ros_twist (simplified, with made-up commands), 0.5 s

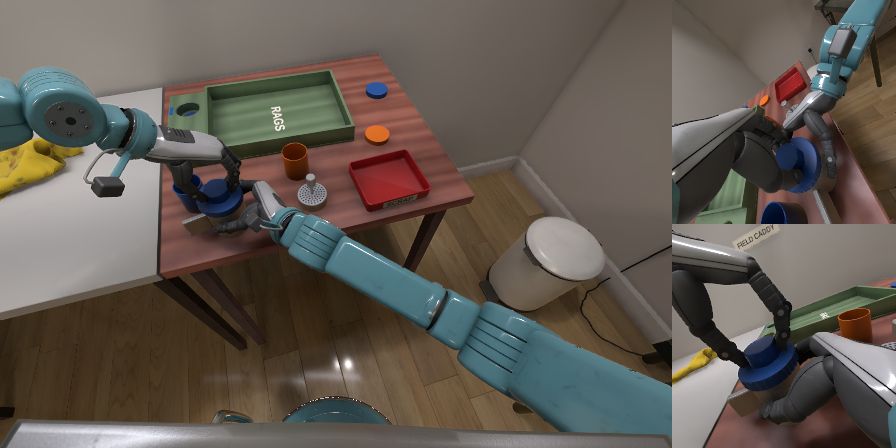R 494 213 43, 2 90 -44, 100 -2 0, 62, tips 16 8 124, 21 85 125, 4 86 125. L 493 213 105, 0 1 -100, -57 82 1, 33, tips 15 -22 124, 21 -71 125, 4 -70 125. Camera 160 2 514, 55 1 -84, 2 -100 0

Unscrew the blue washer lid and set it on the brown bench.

right_twist: {linear: {x: 0.000, y: 0.000, z: 0.000}, angular: {x: 0.00, y: 0.00, z: 0.00}}
right_gripper: {position: 0.047}
right_thumb: {thumb_x: 0.000, thumb_y: 0.000, thumb_z: 0.000}
right_index: {index_x: 0.000, index_y: 0.000, index_z: 0.000}
right_middle: {middle_x: 0.000, middle_y: 0.000, middle_z: 0.000}
left_twist: {linear: {x: 0.001, y: -0.002, z: 0.001}, angular: {x: -0.01, y: 0.01, z: 1.35}}
left_gripper: {position: 0.019}
left_thumb: {thumb_x: 0.000, thumb_y: 0.000, thumb_z: 0.000}
left_index: {index_x: 0.000, index_y: 0.000, index_z: 0.000}
left_middle: {middle_x: 0.000, middle_y: 0.000, middle_z: 0.000}
